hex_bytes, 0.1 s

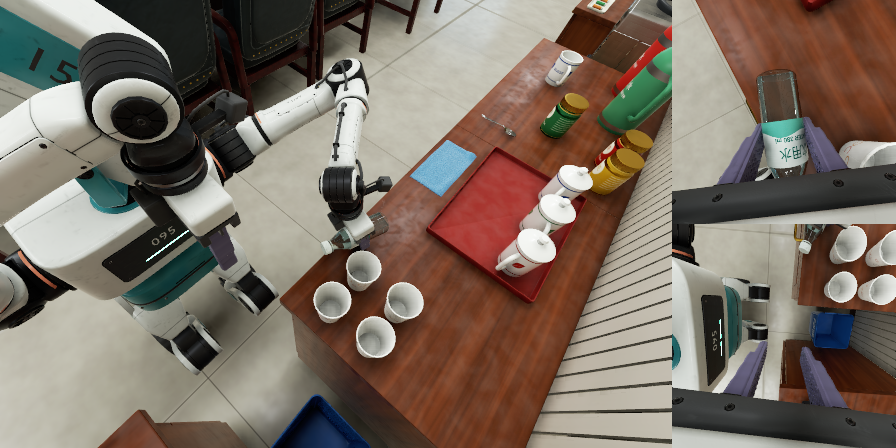R -141 423 212, 0 100 0, 71 0 -71, 50. L 113 693 395, 27 95 15, 49 0 -87, 54. Camera 1513, 7 85 52, 100 -8 0

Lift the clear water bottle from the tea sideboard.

8008008008008008009CF7F37E87677F67C27EE9D2
